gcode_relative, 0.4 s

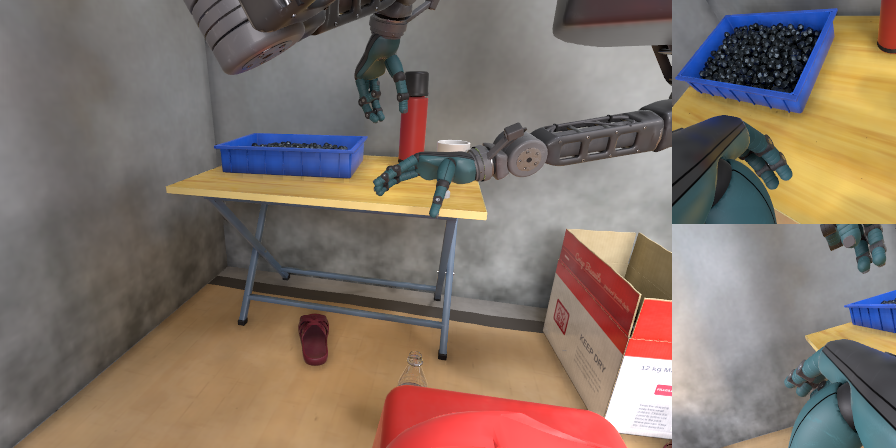R 288 -40 550, 20 80 -56, 96 -6 26, 96, tips 15 -12 123, 21 106 124, 4 106 125, -13 107 122. L 384 -135 685, -32 -4 -95, -92 26 30, 55, tips 15 -12 124, 24 -82 125, 7 -82 125, -10 -40 66. Base. Camera -10 561 740, 56 -75 -34, -80 -60 0

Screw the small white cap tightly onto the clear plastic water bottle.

T1 G91 G1 X-66.4 Y28.7 Z-50.7 A-1.4 B-4.3 C-9.3 S96.0
T2 G91 G1 X-41.9 Y-55.9 Z-13.9 A0.4 B-0.5 C0.5 S55.5
